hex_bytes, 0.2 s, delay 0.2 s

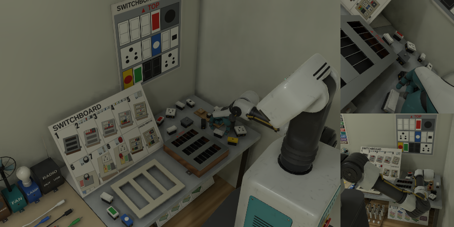R 223 1011 1143, 0 100 0, -83 0 56, 35, tips 15 12 124, 15 81 126, 6 43 74, -10 40 66, -21 39 60. Base. Camera 1051, 0 63 78, 100 0 0

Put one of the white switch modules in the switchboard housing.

7F87FD80A800800800C1D80181B7FD8007C5801800800800800800800800800800800800800
